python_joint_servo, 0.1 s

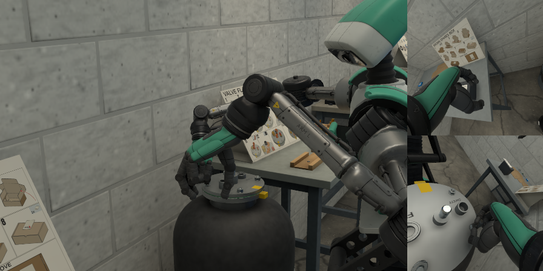R joints 93 37 -99 68 -51 74 95, 537 -139 33, -1 -1 -100, -30 95 -1, 5, tips 18 32 107, 18 60 108, 6 45 63, -10 42 56, -22 42 51. L joints 136 114 -97 137 81 -91 31, 339 399 231, 0 -1 -100, -99 -17 1, 44, tips 15 -17 125, 24 -76 125, 6 -77 125, -10 -40 66, -22 -39 60. Torso joints 250. Base. Camera 52 1200 567, 33 -91 -26, -94 -34 -3
right.servo_j([1.629, 0.641, -1.726, 1.183, -0.894, 1.287, 1.651])
right.gripper.move(0.005)
right.move_thumb(0.018, 0.032, 0.107)
right.move_index(0.018, 0.060, 0.108)
right.move_middle(0.006, 0.045, 0.063)
right.move_ring(-0.010, 0.042, 0.056)
right.move_little(-0.022, 0.042, 0.051)
left.servo_j([2.381, 1.987, -1.688, 2.390, 1.421, -1.582, 0.548])
left.gripper.move(0.044)
left.move_thumb(0.015, -0.017, 0.125)
left.move_index(0.024, -0.076, 0.125)
left.move_middle(0.006, -0.077, 0.125)
left.move_ring(-0.010, -0.040, 0.066)
left.move_little(-0.022, -0.039, 0.060)
torso.move(0.250)
base.move(0.000, 0.000, 0.000)

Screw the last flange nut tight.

right.servo_j([1.666, 0.801, -1.778, 1.434, -0.982, 0.968, 2.076])
right.gripper.move(0.000)
right.move_thumb(0.018, 0.038, 0.104)
right.move_index(0.020, 0.052, 0.105)
right.move_ring(-0.010, 0.042, 0.057)
right.move_little(-0.021, 0.041, 0.052)
left.servo_j([2.381, 1.985, -1.688, 2.390, 1.420, -1.582, 0.549])
left.move_ring(-0.010, -0.040, 0.067)
left.move_little(-0.021, -0.040, 0.059)
